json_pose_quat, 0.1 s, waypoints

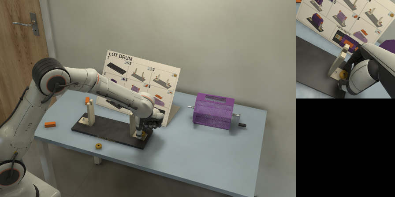R 663 -154 45, -7 12 -99, 98 19 -5, 22, tips 21 37 177, 21 97 179, 9 62 103, -14 58 92, -30 56 83. Base. Camera -356 -853 1116, 68 45 -58, 56 -83 1
{"arm": {"position": [0.663, -0.154, 0.045], "rotation": [0.066, -0.637, -0.768, -0.023], "gripper": 0.022, "thumb": [0.021, 0.037, 0.177], "index": [0.021, 0.097, 0.179], "middle": [0.009, 0.062, 0.103], "ring": [-0.014, 0.058, 0.092], "little": [-0.030, 0.056, 0.083]}, "base": [0.000, 0.000, 0.000]}

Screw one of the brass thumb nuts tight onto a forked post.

{"arm": {"position": [0.665, -0.153, 0.044], "rotation": [0.071, -0.438, -0.896, -0.007], "thumb": [0.021, 0.035, 0.176], "index": [0.021, 0.096, 0.178], "middle": [0.009, 0.063, 0.104], "little": [-0.030, 0.055, 0.085]}}
